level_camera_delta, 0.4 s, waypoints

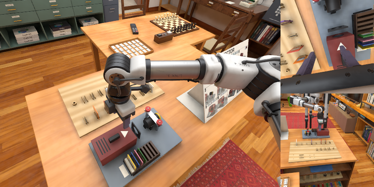R -33 450 276, 1 100 0, 57 -1 -82, 66. Base. Camera 578, 7 75 66, 100 -9 0

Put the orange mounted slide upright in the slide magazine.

R385527577501499500500 B500500500
